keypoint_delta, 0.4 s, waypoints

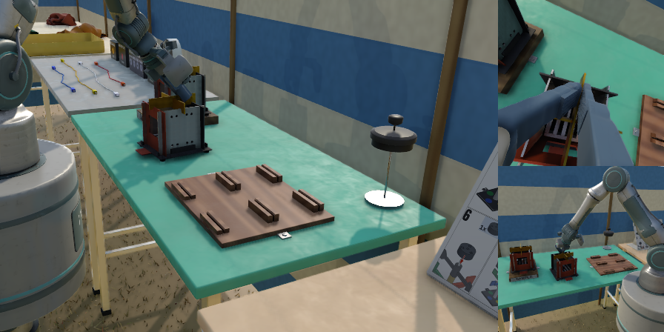R -177 358 1452, 52 79 33, 56 -2 -83, 2. Camera 1369, 1 37 93, 100 -3 0

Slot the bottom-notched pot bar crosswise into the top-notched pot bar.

R500504499502501497497501504
